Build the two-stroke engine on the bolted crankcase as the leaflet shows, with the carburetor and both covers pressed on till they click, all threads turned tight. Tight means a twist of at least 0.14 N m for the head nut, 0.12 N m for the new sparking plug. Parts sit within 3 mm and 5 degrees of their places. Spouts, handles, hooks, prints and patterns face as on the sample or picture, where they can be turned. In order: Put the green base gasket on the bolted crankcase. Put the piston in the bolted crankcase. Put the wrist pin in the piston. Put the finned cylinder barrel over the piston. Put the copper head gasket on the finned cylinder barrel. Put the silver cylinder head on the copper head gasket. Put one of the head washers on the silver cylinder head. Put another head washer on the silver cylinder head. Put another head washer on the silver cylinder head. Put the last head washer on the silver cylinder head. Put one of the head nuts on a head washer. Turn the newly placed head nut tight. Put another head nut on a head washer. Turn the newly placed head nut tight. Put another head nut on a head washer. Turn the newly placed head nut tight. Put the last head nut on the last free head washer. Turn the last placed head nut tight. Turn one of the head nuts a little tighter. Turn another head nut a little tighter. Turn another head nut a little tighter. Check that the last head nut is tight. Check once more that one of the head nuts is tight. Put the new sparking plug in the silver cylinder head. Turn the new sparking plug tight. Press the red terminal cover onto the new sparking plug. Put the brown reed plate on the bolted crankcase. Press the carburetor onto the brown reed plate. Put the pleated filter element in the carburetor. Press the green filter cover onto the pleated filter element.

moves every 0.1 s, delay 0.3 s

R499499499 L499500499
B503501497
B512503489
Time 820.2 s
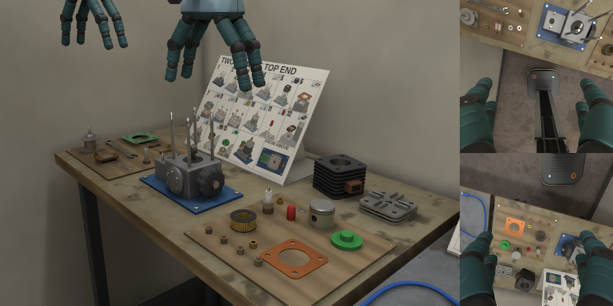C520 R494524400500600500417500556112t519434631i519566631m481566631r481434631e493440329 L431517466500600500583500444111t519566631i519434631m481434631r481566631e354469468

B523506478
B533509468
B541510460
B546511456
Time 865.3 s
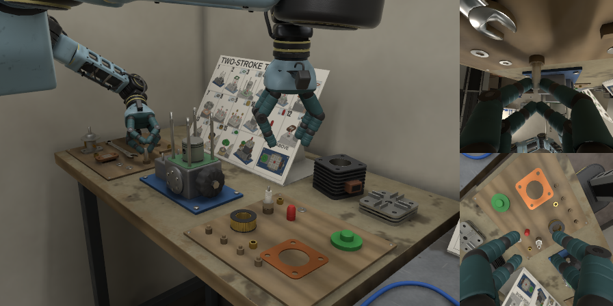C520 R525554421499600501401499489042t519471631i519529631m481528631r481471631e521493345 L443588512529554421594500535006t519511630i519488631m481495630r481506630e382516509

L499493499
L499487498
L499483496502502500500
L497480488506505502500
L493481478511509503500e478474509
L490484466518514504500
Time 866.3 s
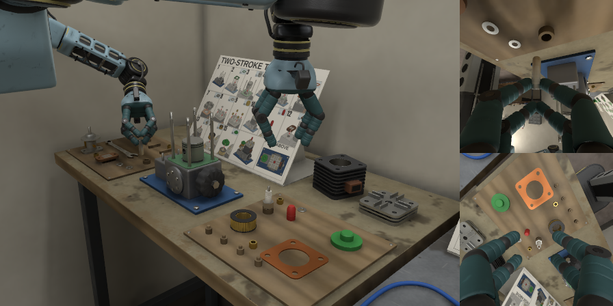C520 R525554422499600500401499489042t519471631i519529631m481528631r481471631e521492345 L441580504518566427597500524006t519511630i519488631m481495630r481506630e373507513

L497497456531525498500
L499498456531525496500
L501498457531525494500
L504499457531525491500
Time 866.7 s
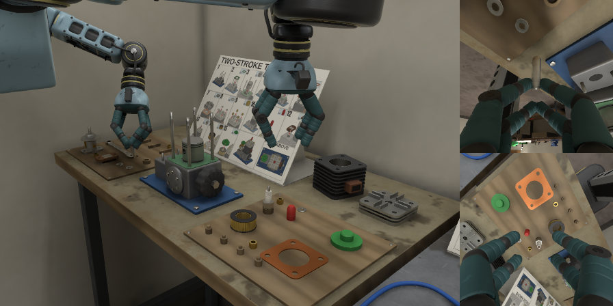C520 R525554421499600501401499489042t519471631i519529631m481528631r481471631e521492345 L438579489498588453600500496006t519511630i519488631m481495630r481506630e369500514

L507499458530525489500
L511499459529525486500
L515499461527524484500
L522498463526524482500
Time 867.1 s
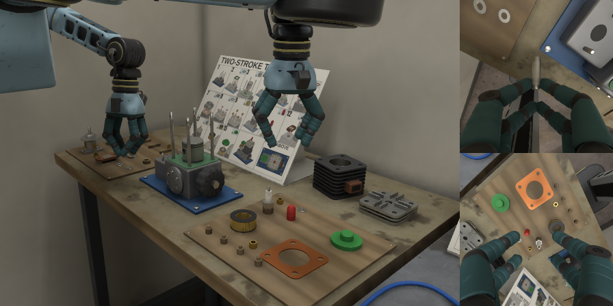C520 R525554421499600501401499489042t519471631i519529631m481528631r481471631e521492345 L439580475496599490594501467006t519511630i519488631m481495630r481506630e377498515

L528498465524523481500e560512478
L533497470521521482500
L536498477517518483500
L532498485512514487500
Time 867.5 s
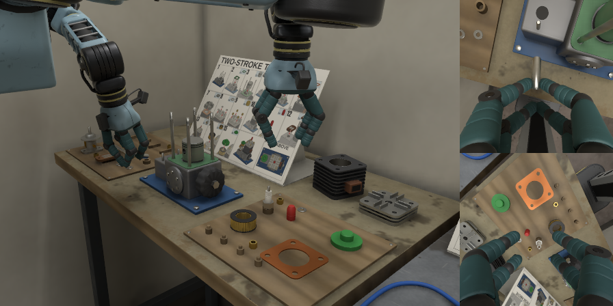C520 R525554421499600501401499489042t519471631i519529631m481528631r481471631e521492345 L446579463515597521581500441006t519511630i519488631m481495630r481506630e394502512

L524499492507509491500
L513499497504505495500
hold
hold
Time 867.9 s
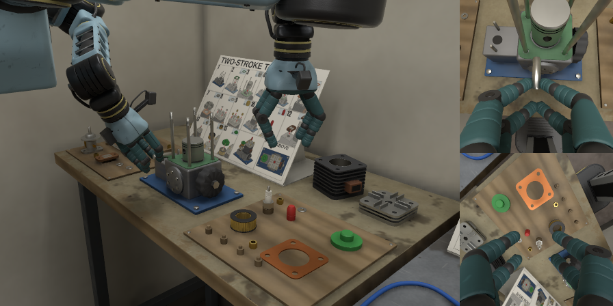C520 R525554421499600501401499489042t519471631i519529631m481528631r481471631e521492345 L458579456537586534567500426006t519511630i519488631m481495630r481506630e411505504

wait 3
L499500501
L498500501
L498500501
Lt500489495i500521489
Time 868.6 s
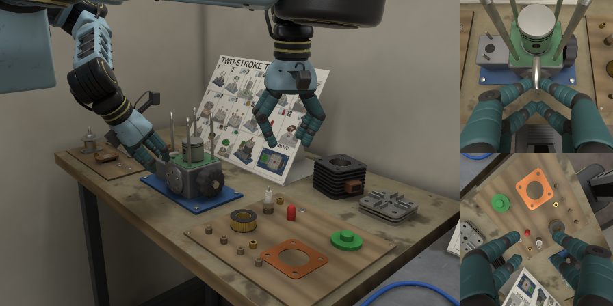C520 R525554421499600501401499489042t519471631i519529631m481528631r481471631e521492345 L461579455541585535565500424006t519511630i519488631m481495630r481506630e413505503

hold
hold
L499499500
L501498501
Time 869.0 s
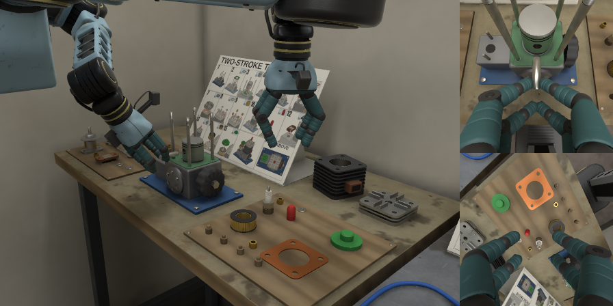C520 R525554421499600501401499489042t519471631i519529631m481528631r481471631e521492345 L460579456541585535565500424006t519511630i519488631m481495630r481506630e413505503

L502497502
L503497503500499500500
L504498503
L504499504
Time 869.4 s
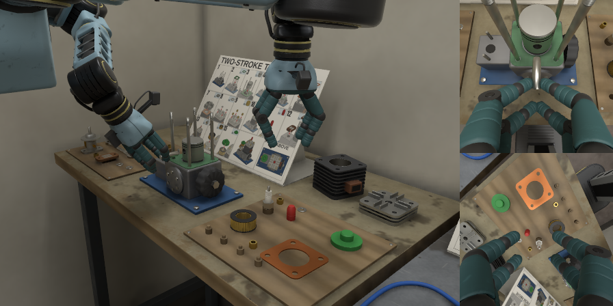C520 R525554421499600501401499489042t519471631i519529631m481528631r481471631e521492345 L461578456541585535565500424006t519511630i519489631m481495630r481506630e413505503

L504499504
L504499505
L504499504
L504500504
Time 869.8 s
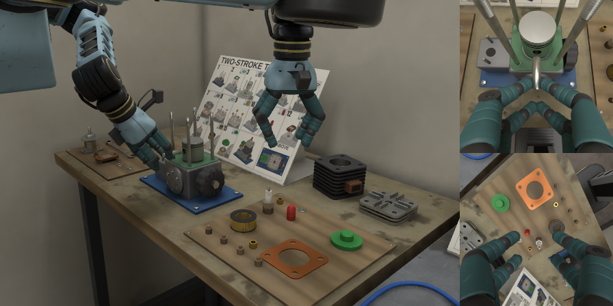C520 R525554421499600501401499489042t519471631i519529631m481528631r481471631e521492345 L462578457540585535566500425006t519511630i519489631m481495630r481506630e413504503

L502499503
hold
L502499502
L502500502
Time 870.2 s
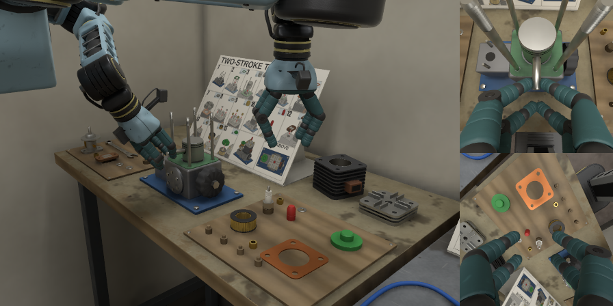C520 R525554421499600501401499489042t519471631i519529631m481528631r481471631e521492345 L464578458540585535566500425006t519511630i519489631m481495630r481506630e413504504

L502501503
hold
hold
hold
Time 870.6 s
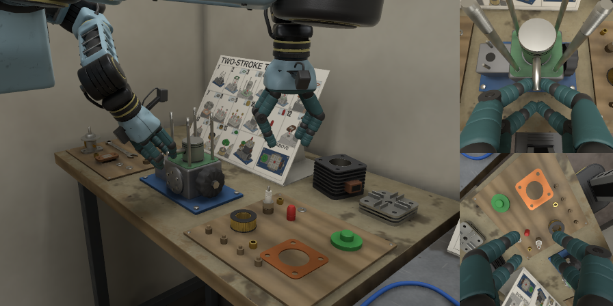C520 R525554421499600501401499489042t519471631i519529631m481528631r481471631e521492345 L464578458540585535566500425006t518511630i519489631m481495630r481506630e412503504

L503499503
L505499505
L499500500
hold
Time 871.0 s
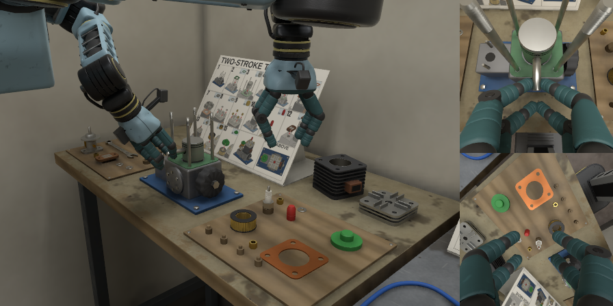C520 R525554421499600501401499489042t519471631i519529631m481528631r481471631e521492345 L464578458540585535566500425006t518511630i519489630m481495630r481506630e412504504

hold
hold
hold
hold
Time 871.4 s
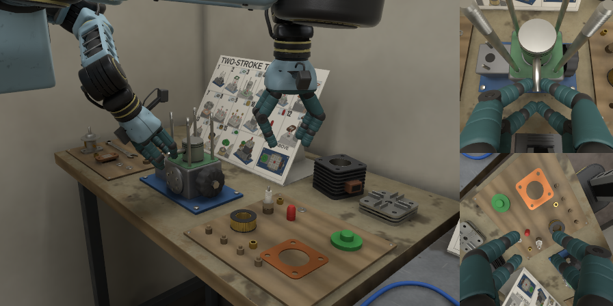C520 R525554421499600501401499489042t519471631i519529631m481528631r481471631e521492345 L464578459540585535566500425006t518511630i519489630m481495630r481506630e412504504

L500499500
L501499501
hold
L500498501
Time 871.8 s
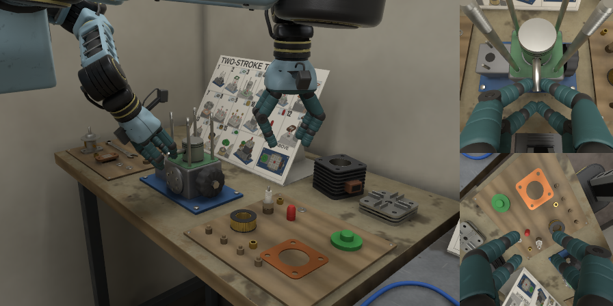C520 R525554421499600501401499489042t519471631i519529631m481528631r481471631e521492345 L464578459540585535566500425006t519511630i519489630m481495630r481506630e412504504

hold
L499499502
L499500502
L499501502
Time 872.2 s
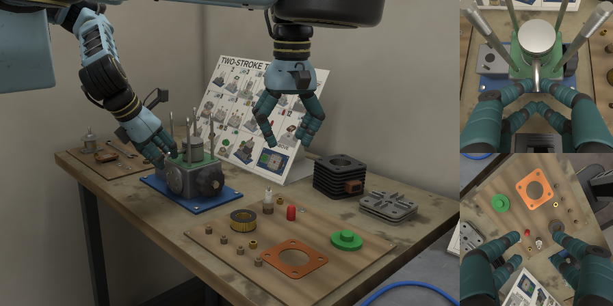C520 R525554421499600501401499489042t519471631i519529631m481528631r481471631e521492345 L464578459540585535566500425006t519511630i519489630m481495630r481506630e412504504

hold
L500501501
L501501500i499519490
hold
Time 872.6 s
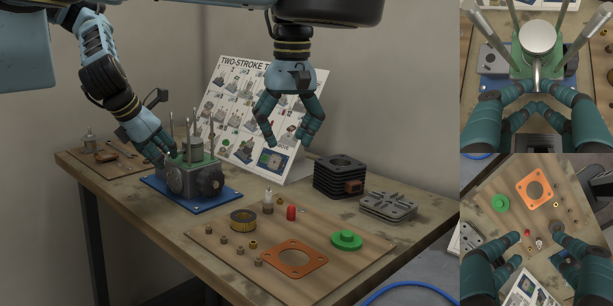C520 R525554421499600501401499489042t519471631i519529631m481528631r481471631e521492345 L464578459540585535566500425006t518511630i519489630m481495630r481506630e412503504

L501499500
L501498500
L500498501
hold
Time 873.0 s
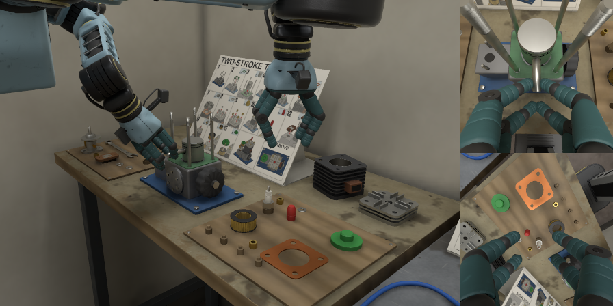C520 R525554421499600501401499489042t519471631i519529631m481528631r481471631e521492345 L464578459540585535566500425006t518511630i519489630m481495630r481506630e412504504

L499500502
hold
hold
hold
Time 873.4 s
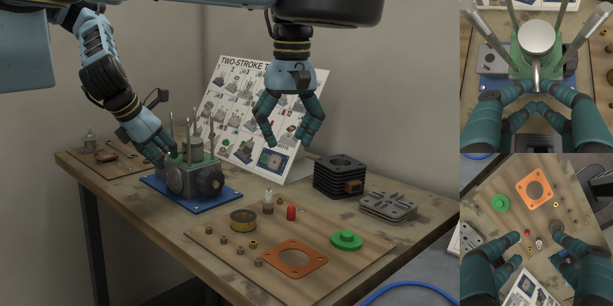C520 R525554421499600501401499489042t519471631i519529631m481528631r481471631e521492345 L464578459540585535566500425006t518511630i519489630m481495630r481506630e412504504

hold
L501499502
L503499503
L505499505
L506500506
L507500508i499519490
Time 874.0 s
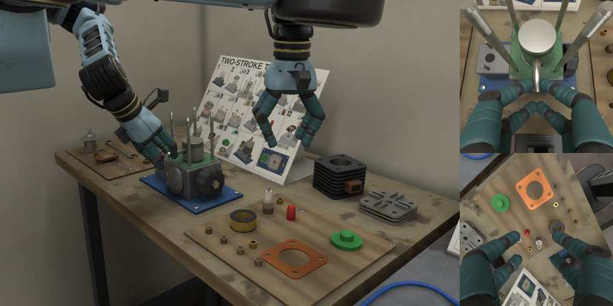C520 R525554421499600501401499489042t519471631i519529631m481528631r481471631e521492345 L464578459540585535566500425006t518511630i519489630m481495630r481506630e412504504

L507500508t501488495i499519491
L505500506t500491497i500511495
L504499504
L502499503t500500502i500498503m500501501r500498501
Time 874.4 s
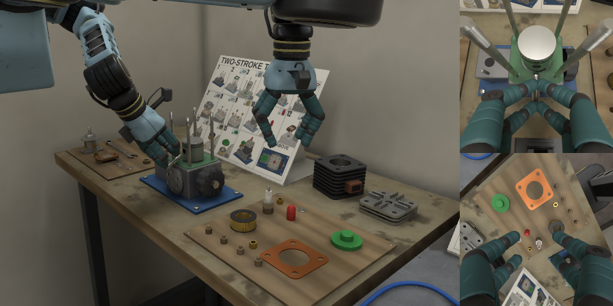C520 R525554421499600501401499489042t519471631i519529631m481528631r481471631e521492345 L467578461540585535566500425000t519507629i519496627m481495630r481506630e412503504

Lt500499502i500499503
Lt500498501i500501502
Lt500499500i500501500m500504499r500497499
Lt500496498i500506497m500509496r500492496
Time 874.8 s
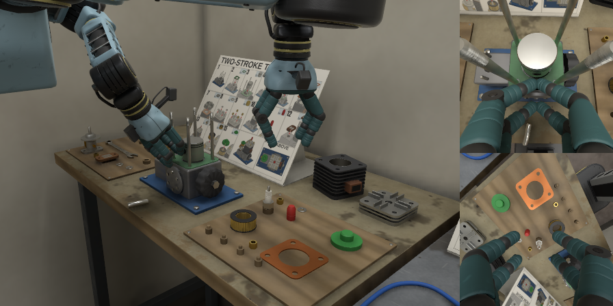C520 R525554421499600501401499489042t519471631i519529631m481528631r481471631e521492345 L468578462540585535566500425000t519507630i519494630m481494631r481507631e412503505

Li500505498m500508497r500492497 B494500500
Li500505498m500507497 B481500500
B465500500
Lr500493497 B454500500
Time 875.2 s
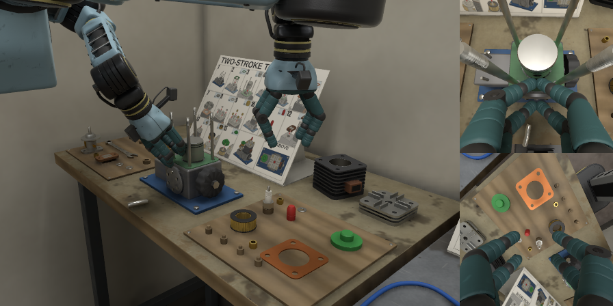C520 R525554421499600501401499489042t519471631i519529631m481528631r481471631e521492345 L468578462540585535566500425000t519506631i519494631m481494632r481506632e412502505

Lm500506497 B451500500
Li500504498r500494497 B456500500
Lt500497499 B467500500
Lm500506497 B484500500
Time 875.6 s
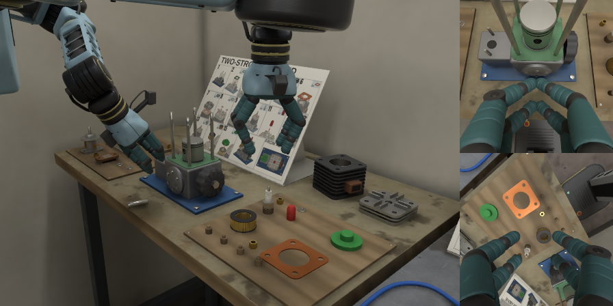C520 R512554411499600501401499489042t519471631i519529631m481528631r481471631e511492335 L456578452540585535566500425000t519506631i519493631m481494632r481506632e402502496

hold
hold
Lm500505497r500495497
hold
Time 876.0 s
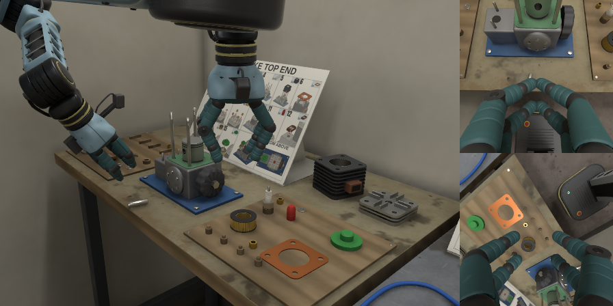C520 R502553402499600501401500489042t519471631i519529631m481528631r481471631e500492327 L446577443541584535566500425000t519506631i519493631m481494632r481506631e390502486

hold
Lt500498499
L499500500
Li500503498
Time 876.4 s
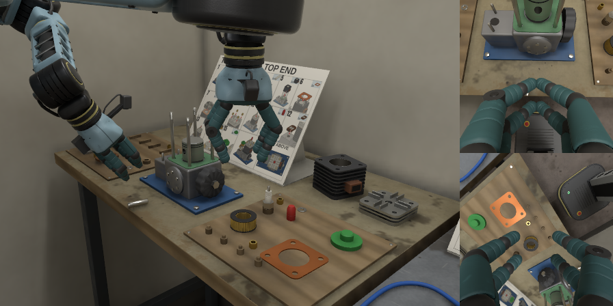C520 R504554404499600501401499489042t519471631i519529631m481528631r481471631e501492327 L448578445540585535566500425000t519506631i519493631m481494631r481506631e391502487

Lr500496498
Lm500504498
hold
hold
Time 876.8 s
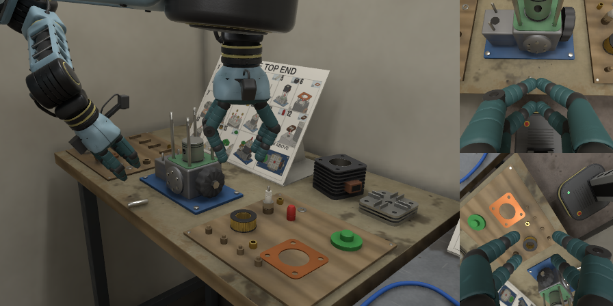C520 R504554404499600501401499489042t519471631i519529631m481528631r481471631e500492327 L448578445540585535566500425000t519506631i519493630m481494631r481506631e391502487

L498503501500501500500t500499499i500503499r500497498
L497508502500502500500t500504500i500497500m500497500r500503500
L494516503500504500500t500512500i500489500m500487500r500512500
L492522504500506500500t500515501i500485501m500483501r500516501
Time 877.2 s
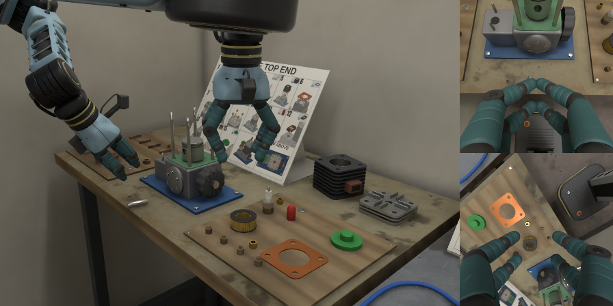C520 R504554403499600501401499489042t519471631i519529631m481528631r481471631e500492327 L447578444540585535566500425000t519506631i519493630m481494631r481506631e391502487

L490528505500507500500t500511500m500486500
L489531506500508500500m500493500
L489532507500508500500r500503500
L489529506500508500500i500499500
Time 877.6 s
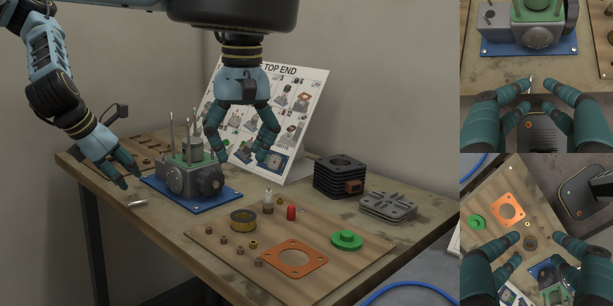C520 R504554403499600501401499489042t519471631i519529631m481528631r481471631e500492327 L446584445542585533562500421020t519519631i519483631m481482631r481518631e389504487

L492523505499506500500r500499500
L494516503499504500500m500501500
L496509501
Li500501500
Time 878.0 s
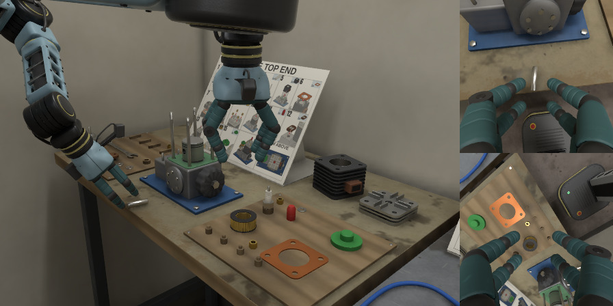C520 R504554403499600501401499489042t519471631i519529631m481528631r481471631e500492327 L443594447544585529554500416027t519522631i519478631m481477631r481523631e386508488

L498500500500501500500t500499500m500501500r500499500
hold
L499499500
hold
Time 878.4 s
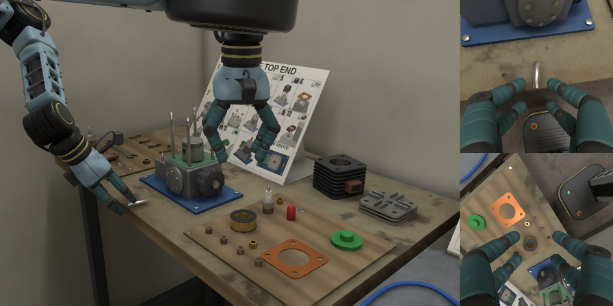C520 R504554403499600501401499489042t519471631i519529631m481528631r481471631e500492327 L442597448545585527552500415027t519522631i519478631m481478631r481522631e385509488

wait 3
L500500499
hold
hold
L499499500
hold
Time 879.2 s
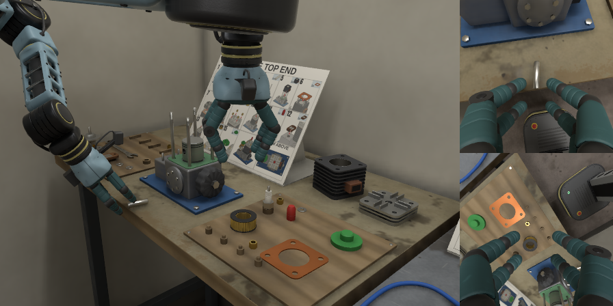C520 R504554403499600501401499489042t519471631i519529631m481528631r481471631e500492327 L442597448545585527552500414025t519521631i519479631m481479631r481521631e384509488

hold
L499500500t500498500i500503499m500503499r500496499
L499502501t500494498i500510497m500510497r500490497
L499503501t500498500i500504499m500504499r500496499
L499505501t500494498i500509497m500509497r500490497e504500498
L499506501t500502501i500497501m500497501r500504501e506499497
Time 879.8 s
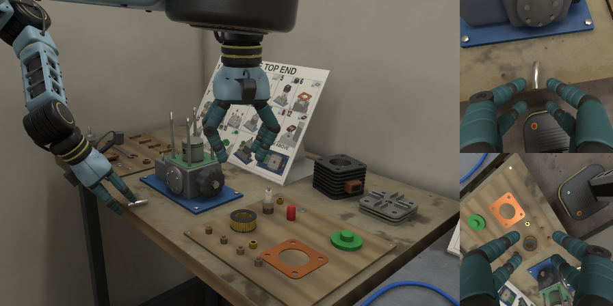C520 R504554403499600501401499489042t519471631i519529631m481528631r481471631e500492327 L442597448545585527552500414024t519520631i519479631m481479631r481521631e385509488

L500507501501500499500t500502501i500496502m500496502e508498497
L500506500r500506502e508499496
L499507500e509497496
L499506500500500500500e508498496
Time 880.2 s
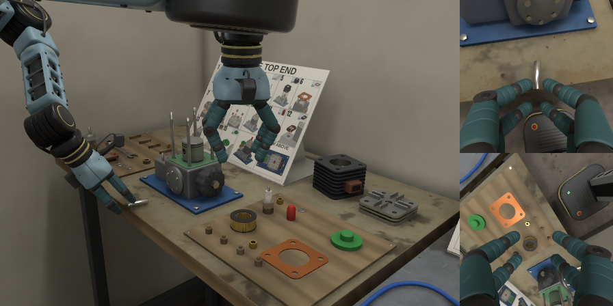C520 R504554403499600501401499489042t519471631i519529631m481528631r481471631e500492327 L442599448545585527552500414012t519515630i519487629m481487629r481513629e385509488

L499505500e507497497
Le505498498
hold
hold
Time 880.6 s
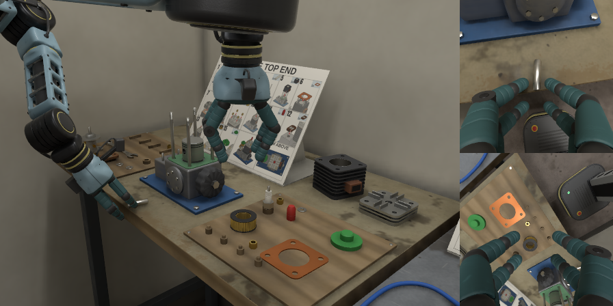C520 R504554403499600501401499489042t519471631i519529631m481528631r481471631e500492327 L442601448546584528552500414020t519518631i519482631m481482631r481518631e388508486

hold
L498500500t500495500i500505500m500505500r500495500
hold
Lt500495500i500505500m500505500r500495500
L499500500t500495500i500505500m500505500r500495500
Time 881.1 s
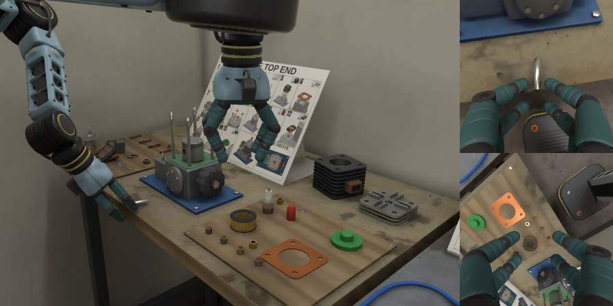C520 R504554403499600501401499489042t519471631i519529631m481528631r481471631e500492327 L442602448546585528552500414020t519518631i519482631m481482631r481519631e389508486

Lt500495500i500505500m500505500r500495500
Lt500495500i500505500m500505500r500495500
Lt500501500i500501500m500505500r500495500
Lm500505500r500495500
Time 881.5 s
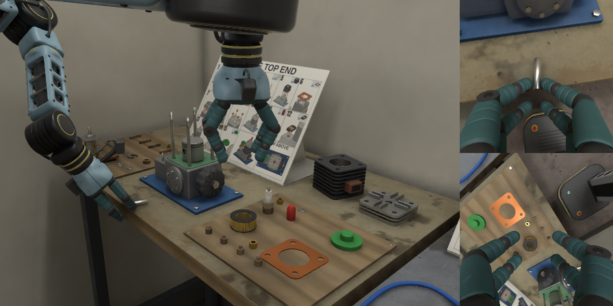C520 R504554403499600501401499489042t519471631i519529631m481528631r481471631e500492327 L442602448546585528552500414009t519512631i519487631m481487631r481513631e389508486

Lt500497499i500504498m500502499r500499499
Lt500492498i500509497m500505497r500495497
Lm500505497
Li500509497
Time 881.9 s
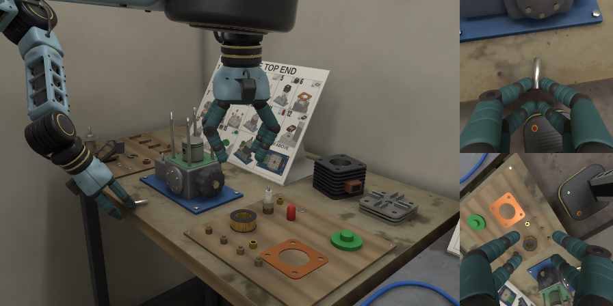C520 R504554403499600501401499489042t519471631i519529631m481528631r481471631e500492327 L442602448546584528552500414008t519512632i519488632m481493631r481508631e389508486

hold
Lt500495498
hold
hold
L498501499500499500500
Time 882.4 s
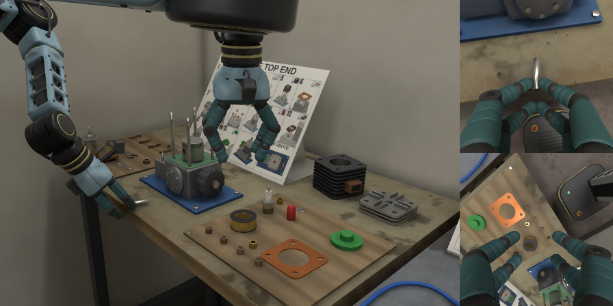C520 R504554403499600501401499489042t519471631i519529631m481528631r481471631e500492327 L442602448546584528552500414005t519510632i519488632m481494630r481507630e389508486

L498501499500498500500
L497501498500497500500
L495500496499496500500
L494500495499494500500
L494500495500494500500
L494501495500494500500
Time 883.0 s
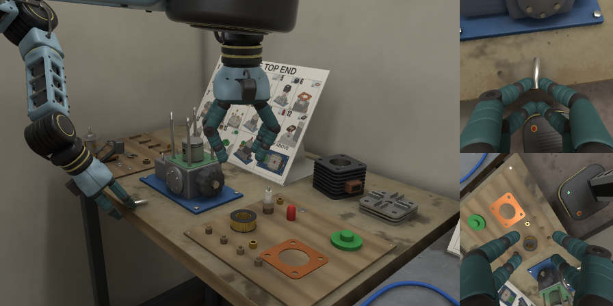C520 R504554403499600501401499489042t519471631i519529631m481528631r481471631e500492327 L442602448545584529553500415005t519510632i519488632m481494630r481507630e390508486

L494501495500494500500
L495501496500495500500
L496500497
L498500498500498500500
